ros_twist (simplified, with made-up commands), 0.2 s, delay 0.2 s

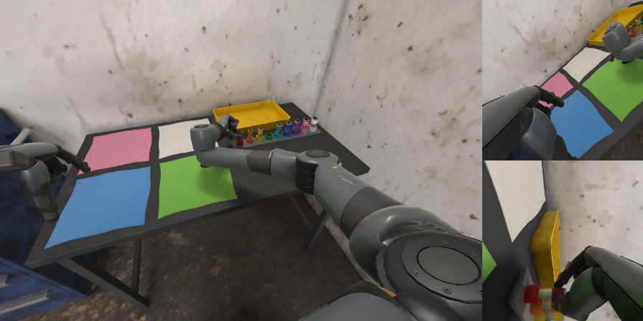R 732 -272 870, 3 -82 -57, 95 -15 26, 3, tips 16 31 124, 24 56 125, 6 45 64, -14 43 56. L 471 192 1023, 0 0 -100, -99 17 0, 71, tips 17 13 122, 29 -105 124, 6 -44 75, -13 -40 67. Base. Camera 127 -32 1311, 68 -28 -68, -38 -92 0

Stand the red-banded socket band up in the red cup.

right_twist: {linear: {x: -0.001, y: -0.002, z: -0.001}, angular: {x: 0.00, y: 0.00, z: 0.00}}
right_gripper: {position: 0.000}
right_thumb: {thumb_x: -0.012, thumb_y: -0.027, thumb_z: 0.011}
right_index: {index_x: 0.003, index_y: 0.026, index_z: 0.013}
right_middle: {middle_x: 0.000, middle_y: 0.000, middle_z: 0.000}
right_ring: {ring_x: 0.000, ring_y: 0.000, ring_z: 0.000}
left_twist: {linear: {x: 0.000, y: 0.000, z: 0.000}, angular: {x: 0.00, y: 0.00, z: 0.00}}
left_gripper: {position: 0.071}
left_thumb: {thumb_x: 0.000, thumb_y: 0.000, thumb_z: 0.000}
left_index: {index_x: 0.000, index_y: 0.000, index_z: 0.000}
left_middle: {middle_x: 0.000, middle_y: 0.000, middle_z: 0.000}
left_ring: {ring_x: 0.000, ring_y: 0.000, ring_z: 0.000}
cmd_vel: {linear: {x: 0.000, y: 0.000}, angular: {z: 0.00}}
